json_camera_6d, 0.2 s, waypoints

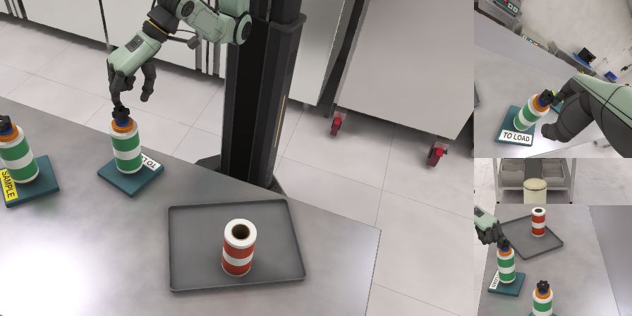R -262 -146 1044, -17 73 66, -76 32 -56, 31, tips 19 22 149, 19 91 150, 8 52 89, -13 48 80. Camera 917, 7 -68 -73
{"arm": {"position": [-0.262, -0.146, 1.044], "rotation": [0.624, 0.601, -0.500, -0.762, 0.325, -0.561], "gripper": 0.031, "thumb": [0.019, 0.022, 0.149], "index": [0.019, 0.091, 0.150], "middle": [0.008, 0.052, 0.089], "ring": [-0.013, 0.048, 0.080]}}

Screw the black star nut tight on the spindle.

{"arm": {"position": [-0.243, -0.143, 1.043], "rotation": [0.627, 0.599, -0.497, -0.760, 0.329, -0.561], "gripper": 0.029, "thumb": [0.019, 0.022, 0.149], "index": [0.020, 0.087, 0.149], "middle": [0.008, 0.052, 0.089], "ring": [-0.013, 0.048, 0.079]}}
